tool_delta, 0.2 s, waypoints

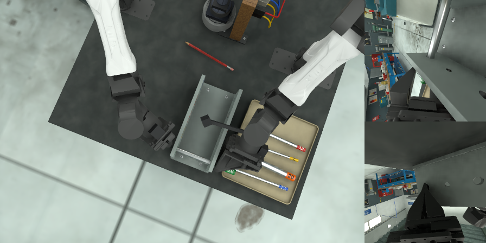R -33 925 54, 63 52 -57, 67 0 74, 0. L 97 915 1, -38 56 -73, 20 82 53, 34. Camera 982, 0 99 13, 100 0 0

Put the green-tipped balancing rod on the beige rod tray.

R500499500500500500500 L500507501498500501471
